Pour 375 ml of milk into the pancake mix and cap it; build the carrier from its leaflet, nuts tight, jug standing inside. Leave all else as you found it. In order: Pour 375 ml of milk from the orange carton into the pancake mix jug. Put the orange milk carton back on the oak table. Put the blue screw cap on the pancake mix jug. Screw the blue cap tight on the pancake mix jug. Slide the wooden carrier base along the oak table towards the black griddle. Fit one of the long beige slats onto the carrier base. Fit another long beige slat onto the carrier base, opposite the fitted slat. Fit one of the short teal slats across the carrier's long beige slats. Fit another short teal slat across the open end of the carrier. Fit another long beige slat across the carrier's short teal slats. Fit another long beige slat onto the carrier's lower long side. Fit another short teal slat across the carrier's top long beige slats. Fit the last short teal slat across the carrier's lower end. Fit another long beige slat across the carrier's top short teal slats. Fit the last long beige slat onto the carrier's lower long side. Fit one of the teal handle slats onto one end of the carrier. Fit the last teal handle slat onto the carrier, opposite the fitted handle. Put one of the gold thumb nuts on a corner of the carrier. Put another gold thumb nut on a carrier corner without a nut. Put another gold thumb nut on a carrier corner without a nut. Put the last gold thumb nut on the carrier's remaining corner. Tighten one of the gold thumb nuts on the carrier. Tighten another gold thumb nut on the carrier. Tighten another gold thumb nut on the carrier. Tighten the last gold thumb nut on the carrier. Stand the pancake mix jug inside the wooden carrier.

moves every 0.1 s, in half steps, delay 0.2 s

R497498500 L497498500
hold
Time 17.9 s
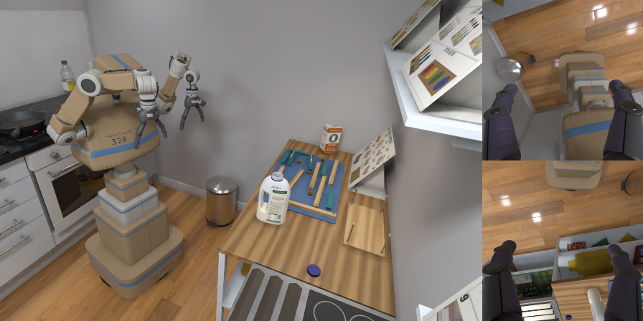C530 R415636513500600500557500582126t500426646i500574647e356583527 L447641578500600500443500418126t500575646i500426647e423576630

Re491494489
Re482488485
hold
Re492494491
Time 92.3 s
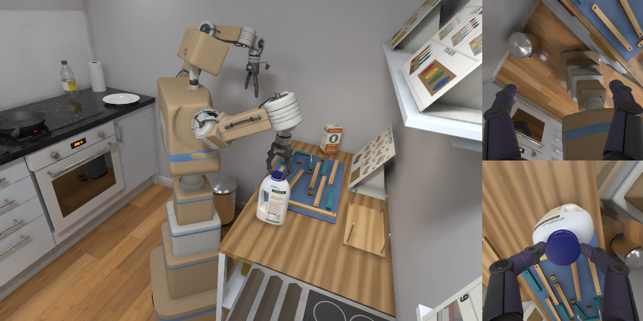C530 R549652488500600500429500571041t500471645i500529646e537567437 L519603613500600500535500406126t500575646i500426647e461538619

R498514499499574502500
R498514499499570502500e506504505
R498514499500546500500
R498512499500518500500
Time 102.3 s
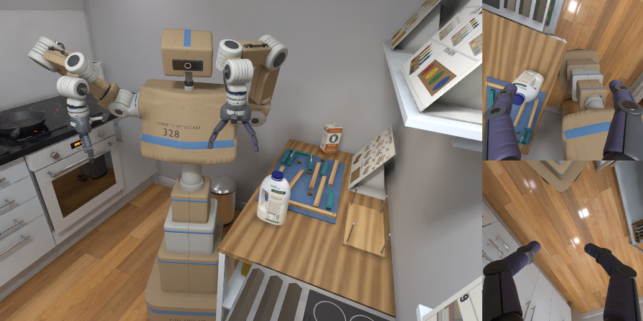C530 R374628464500600499560500420062t500460646i500539647e337554502 L501603447500600500400500501126t500575646i500426647e529538501

B500500446
B499500450
B499500455
B500500459
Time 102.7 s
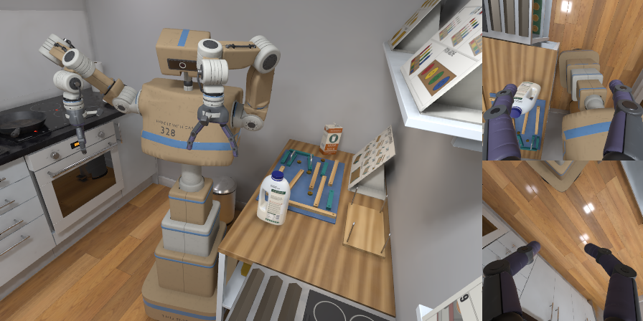C530 R363628478500600499546500411062t500460646i500539647e333554522 L485603440500600500402500518126t500575646i500426647e521538488

B500501464
B500501469
B500500474
B500500479
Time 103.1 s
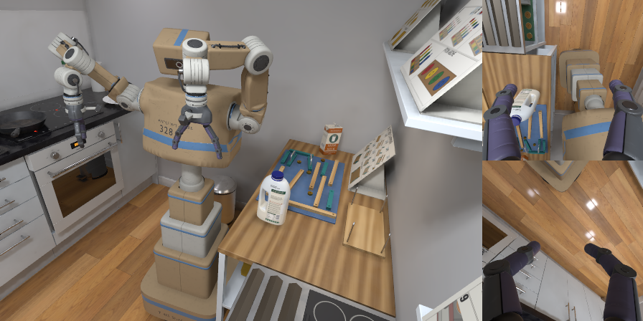C530 R357628489500600500535500406062t500460646i500539647e332554537 L474603437500600500404500529126t500575646i500426647e515538480

B500500485
B500500489
hold
hold
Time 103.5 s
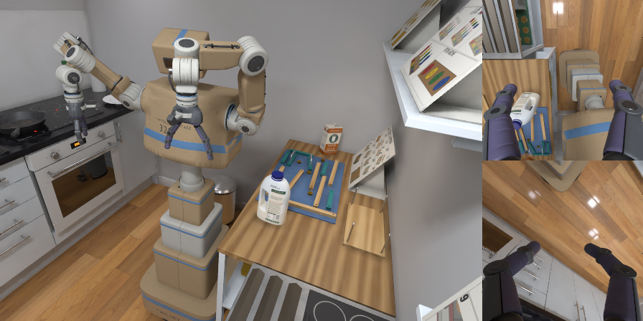C530 R354628495500600500530500405062t500460646i500539647e333554545 L469603436500600500406500534126t500575646i500426647e512538476

hold
hold
L505504497
L507514485500498503500
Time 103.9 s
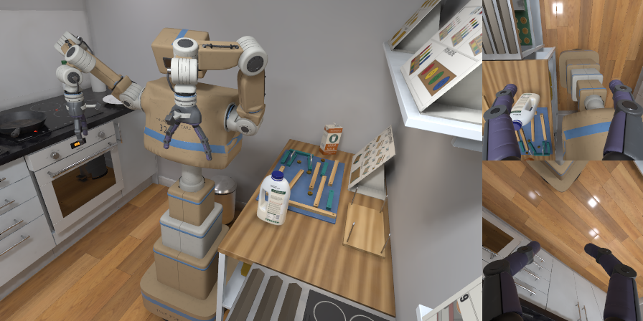C530 R354628495500600500529500404062t500460646i500539647e333554546 L468603436500600500406500535126t500575646i500426647e511538476

L510530472500494506500
L516548459501492508500
L524564447500488513500e548546428
L530580436500484516500e562564416
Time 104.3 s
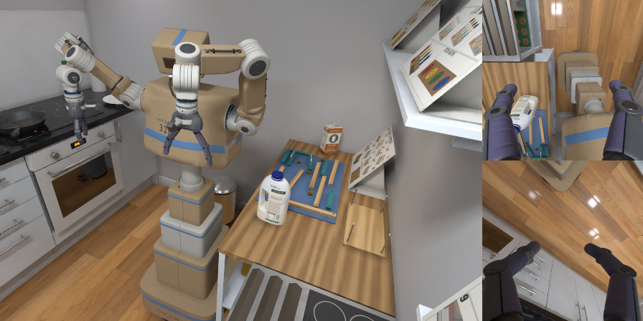C530 R354628495500600500529500404062t500460646i500539647e333554546 L469608432498600501405498532126t500575646i500426647e513539472

L535596430497476519500e571580416
L546612426496468520500e582596420
L559624427495460519500e592610431
L576634428493452518500e599622447
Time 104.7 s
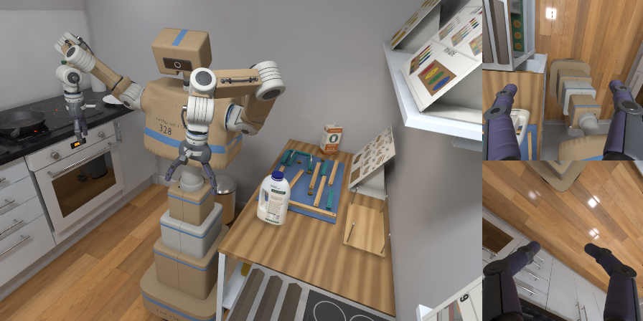C530 R354628495500600500529500404062t500460646i500539647e333554546 L474626418487599500403487519126t500575646i500426647e525551457

L595636436490444515500e604626472
L622640445487436510500e610630496
L648638460485430503500e608624520
L669626479483428496500e603608545
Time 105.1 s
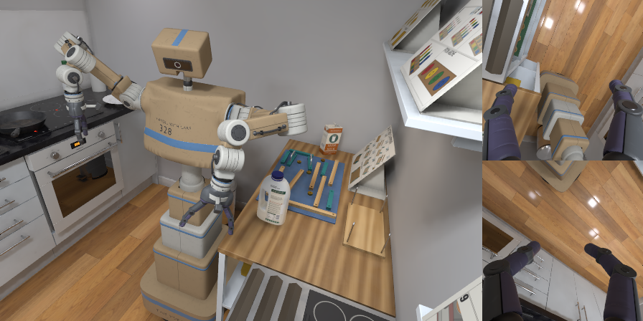C530 R354628495500600500529500404062t500460646i500539647e333554546 L491654403477597489404476484126t500575646i500426647e545575446

L690612497482426487500e596590562
Re502500494 L700588516481428482500e586570575
L705566533481432476500e574548583
L699542546480440471500e560530584
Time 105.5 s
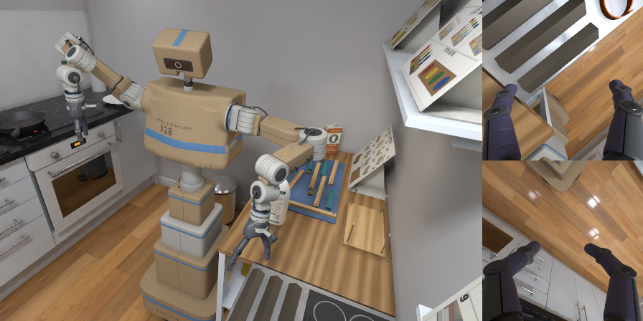C530 R355628495500600500529500404062t500460646i500539647e333554546 L527679399492595470422476442126t500575646i500426647e567598454

L679520554482448469500
L651504553485458472500
L619494548488468477500
L586488538491478479500
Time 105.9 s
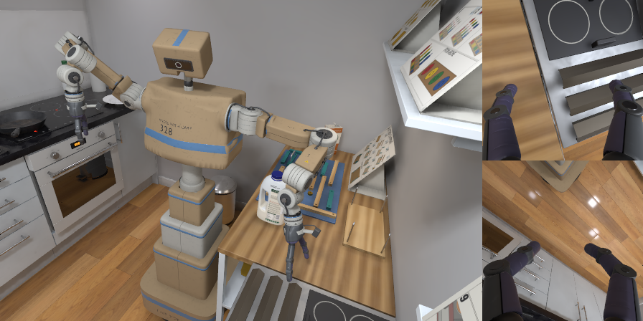C530 R355628495500600500529500404062t500460646i500539647e333554546 L567688408524589462447479418126t500575646i500426647e581605472

L550488524495486488500
L518494510498494493500
hold
hold
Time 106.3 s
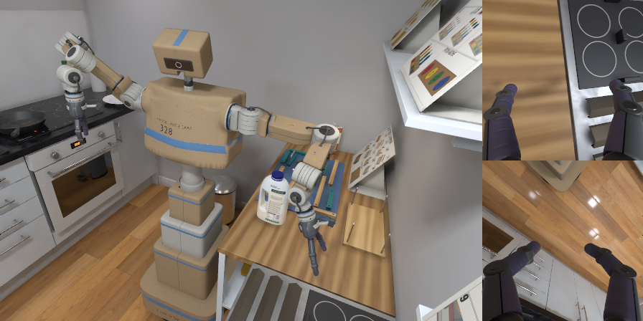C530 R355628495500600500529500404062t500460646i500539647e333554545 L584686414539584462457480412126t500575646i500426647e585605481

hold
L497496503
hold
L511476509502498501500
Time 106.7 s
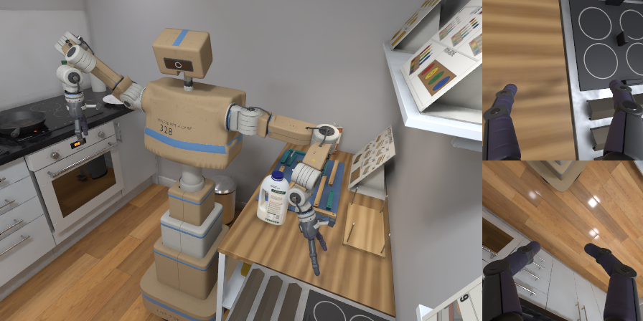C530 R355628495500600500529500404062t500460646i500539647e333554545 L584686414540583462457480412126t500575646i500426647e585606480

L533442523505494504500
L555416531508494506500
L567410532509496508500e514486543
Re498498496 L581432534511498509500e511472543
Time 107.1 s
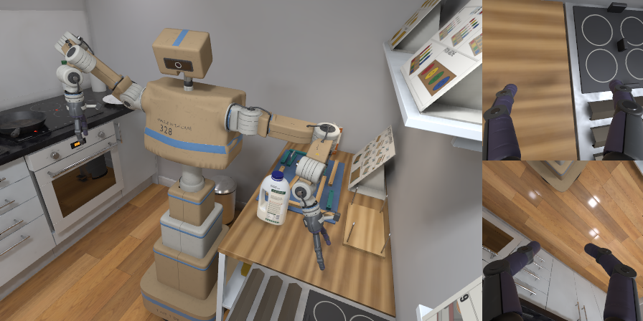C530 R355628495500600500529500404062t500460646i500539647e333554545 L588679417539585465460481410126t500575646i500426647e586605484

L599470538510500506500e508462543
L609500547510500506500e505458544
L610512556510500506500e502462538
L604516566508500506500
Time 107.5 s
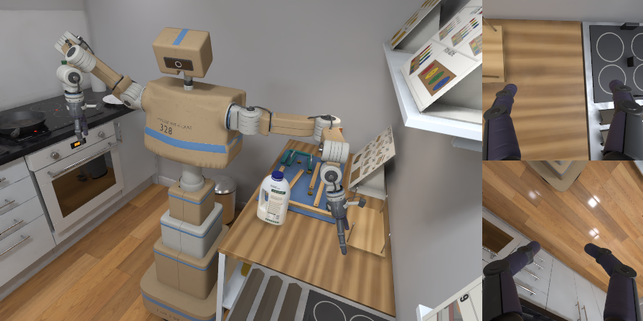C530 R355628495500600500529500404062t500460646i500539647e332554545 L606669424534590472461486409126t500575646i500426647e589600494

L596522575508500506500
L590526583508500506500
L582530589510500506500
L574532596510500506500
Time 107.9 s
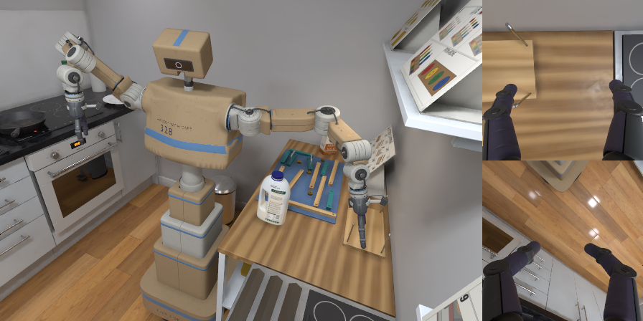C530 R355628495500600500529500404062t500460646i500539647e333554545 L627674437529593478462490408126t500575646i500426647e589594501

L567534598509500508500e502512510
L560534600509498508500
L555538603509498508500
L549538609510500506500
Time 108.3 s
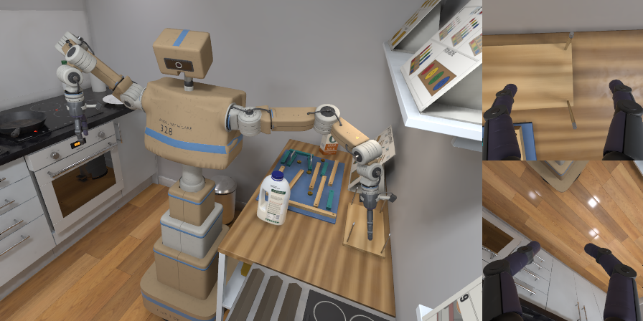C530 R355628495500600500529500404062t500460646i500539647e333554545 L642682457523596485462494408126t500575646i500426647e589594504

L545540611510500506500
L532528584507500504500
L515512544
hold
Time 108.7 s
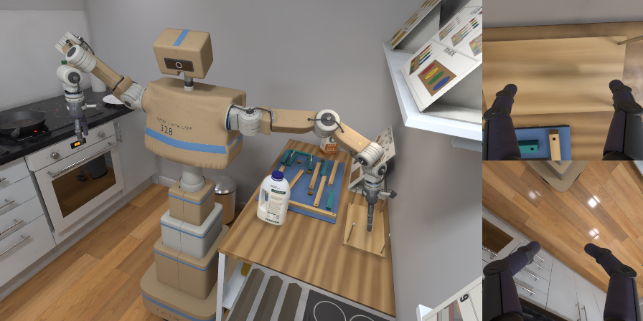C530 R355628495500600500529500404062t500460646i500539647e333554545 L652691479518598491462499407126t500575646i500426647e590599504

hold
hold
hold
hold
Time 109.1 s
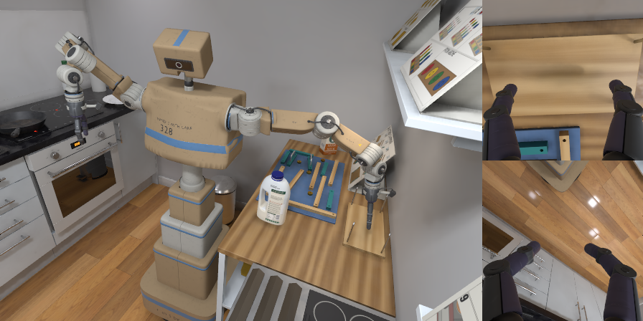C530 R355628495500600500529500404062t500460646i500539647e333554545 L653692482518598492462500407126t500575646i500426647e590601504

L497494503
hold
L497494503
hold
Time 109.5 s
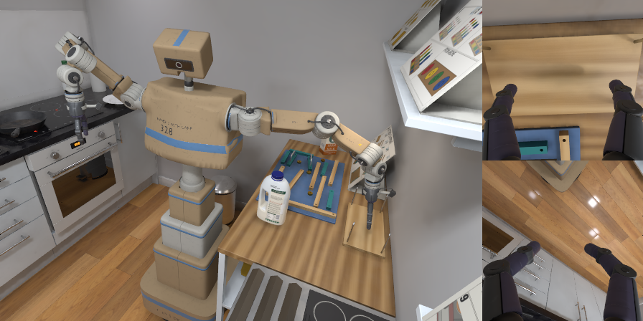C530 R355628495500600500529500404062t500460646i500539647e333554545 L653691482518598492462500407126t500575646i500426647e590601504

hold
L497524503
L497548503
L498552499500500500500
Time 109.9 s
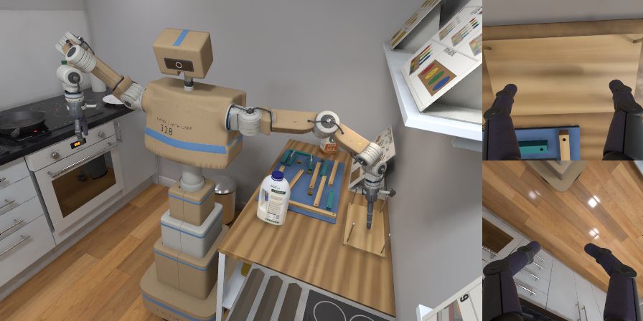C530 R355628495500600500529500404062t500460646i500539647e333554545 L653691482519598492462500407126t500575646i500426647e590600504

L499542502
L499528502e497538487
L497516503e496536492
L496508502e497524495
